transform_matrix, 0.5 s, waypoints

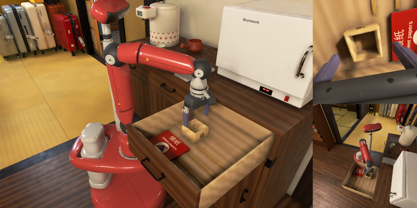R 375 -95 100, 0 0 -100, -70 -71 0, 110. Camera 326 -839 655, -13 82 -55, 99 14 -2
matrix: 0.711 -0.703 0.004 0.375 -0.703 -0.711 0.002 -0.095 0.001 -0.004 -1.000 0.100; gripper: 0.110

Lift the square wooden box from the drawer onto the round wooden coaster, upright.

matrix: 0.705 -0.709 0.003 0.373 -0.709 -0.705 0.002 -0.095 0.001 -0.004 -1.000 0.035
